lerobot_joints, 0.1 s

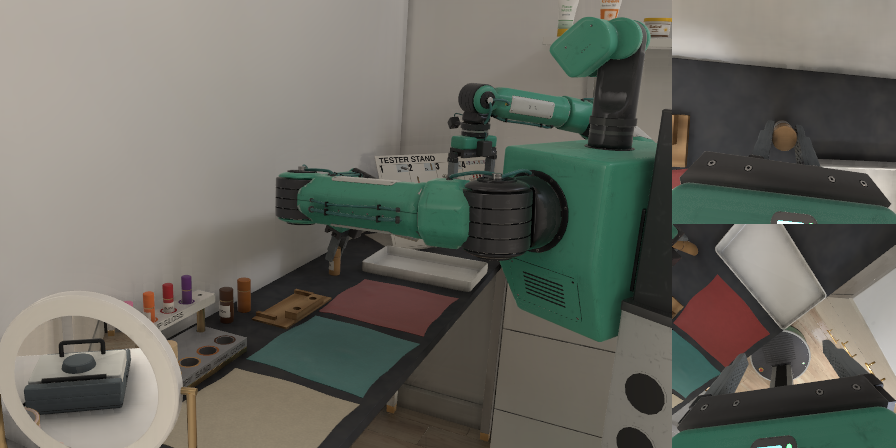R joints 107 37 -86 114 -72 97 -102, 486 -124 266, 0 0 -100, 0 -100 0, 110. L joints 86 21 -94 79 67 -80 83, 731 104 55, 31 13 -94, 39 -92 0, 29. Torso joints 545. Base. Camera -581 1009 567, 79 -55 -26, -56 -83 3
{"right_j1.pos": 106.9, "right_j2.pos": 37.4, "right_j3.pos": -86.0, "right_j4.pos": 113.6, "right_j5.pos": -71.9, "right_j6.pos": 97.5, "right_j7.pos": -102.1, "right_grip.pos": 100, "left_j1.pos": 85.9, "left_j2.pos": 21.5, "left_j3.pos": -94.3, "left_j4.pos": 78.9, "left_j5.pos": 67.5, "left_j6.pos": -80.4, "left_j7.pos": 83.4, "left_grip.pos": 27, "t1.pos": 544.7, "forward.pos": 0.0, "left.pos": 0.0, "turn_left.pos": 0.0}

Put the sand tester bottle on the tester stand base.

{"right_j1.pos": 106.9, "right_j2.pos": 37.4, "right_j3.pos": -86.0, "right_j4.pos": 113.6, "right_j5.pos": -71.9, "right_j6.pos": 97.4, "right_j7.pos": -102.1, "right_grip.pos": 100, "left_j1.pos": 86.2, "left_j2.pos": 21.6, "left_j3.pos": -93.9, "left_j4.pos": 79.1, "left_j5.pos": 67.7, "left_j6.pos": -80.9, "left_j7.pos": 83.3, "left_grip.pos": 0, "t1.pos": 544.7, "forward.pos": 0.0, "left.pos": 0.0, "turn_left.pos": 0.0}
